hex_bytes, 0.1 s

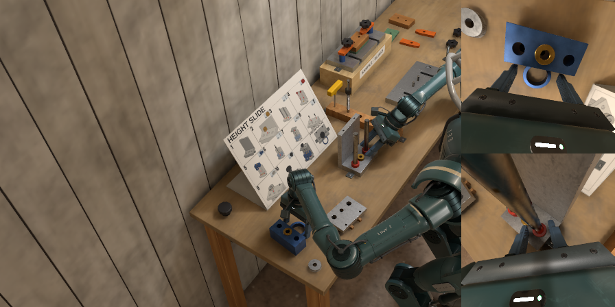R 264 1487 1377, -67 73 -14, -21 0 98, 40. L -8 1500 1073, -12 99 -12, -69 1 73, 80. Base. Camera 1531, -11 72 69, 99 15 0

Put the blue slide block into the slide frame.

800800800800800800A408218008408008008005A6800800800
